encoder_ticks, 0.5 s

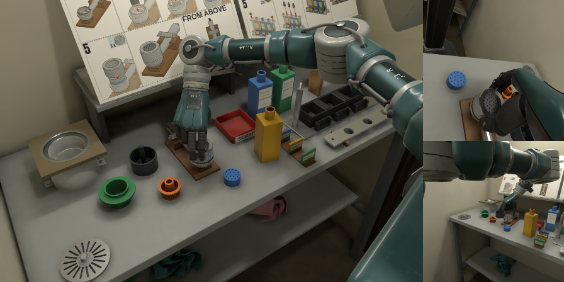R joints 88 36 -103 56 -47 89 70, 577 -191 75, -1 2 -100, -56 83 2, 52, tips 17 13 124, 24 81 125, 6 80 125, -10 40 63, -21 39 57. Torso joints 706. Camera 84 276 680, 53 -54 -66, -73 -68 -3
3045,2462,876,2683,1514,3058,2840,52,17,13,124,24,81,125,6,80,125,-10,40,63,-21,39,57,706

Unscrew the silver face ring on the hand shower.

3065,2286,808,2576,1288,3320,2227,37,16,34,121,23,69,124,7,69,123,-10,40,58,-21,40,53,706
